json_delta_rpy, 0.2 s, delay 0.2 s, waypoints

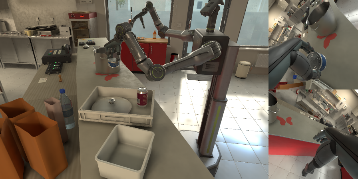R 689 -496 326, 0 0 -100, 100 0 0, 114, tips 18 -13 147, 25 124 148, 5 125 149, -15 125 145, -33 123 122. L 751 354 222, 9 13 -99, -71 70 2, 67, tips 18 -14 148, 28 -99 149, 8 -98 149, -12 -51 67, -26 -50 61. Camera 445 1491 607, 12 -88 -46, -99 -14 0

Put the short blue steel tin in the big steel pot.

{"right": {"position": {"x": -0.1, "y": -0.3, "z": 0.0}, "rotation": {"roll": 0.1, "pitch": -0.1, "yaw": 0.0}}, "left": {"position": {"x": 45.3, "y": -103.1, "z": 23.2}, "rotation": {"roll": 1.5, "pitch": -0.1, "yaw": 1.0}, "grip": 0.47, "thumb": {"thumb_x": 0.8, "thumb_y": -21.6, "thumb_z": -2.9}, "index": {"index_x": -1.0, "index_y": 10.7, "index_z": -0.6}, "middle": {"middle_x": -0.1, "middle_y": 12.2, "middle_z": -2.6}, "ring": {"ring_x": -0.2, "ring_y": -0.3, "ring_z": -0.1}, "little": {"little_x": 0.8, "little_y": 0.8, "little_z": 0.6}}}
